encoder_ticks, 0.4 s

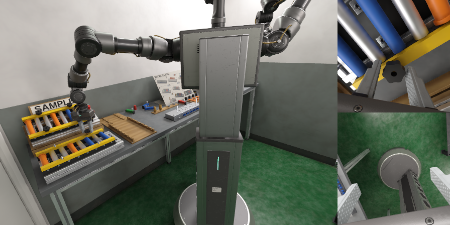R joints 169 34 -145 144 -45 38 -138, 317 -284 423, 0 0 -100, -62 -78 0, 110. L joints 69 132 -127 90 -37 13 55, -108 718 100, 0 0 -100, -9 100 0, 39. Torso joints 806. Base. Camera -872 95 525, 91 17 -38, 16 -99 -7
3975,2436,393,3686,1539,2475,477,110,2837,3551,601,3075,1627,2201,2677,39,806,0,0,2048

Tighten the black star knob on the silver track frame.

3975,2436,393,3686,1539,2474,477,110,2939,3595,661,3055,1479,2153,3202,39,806,0,0,2048
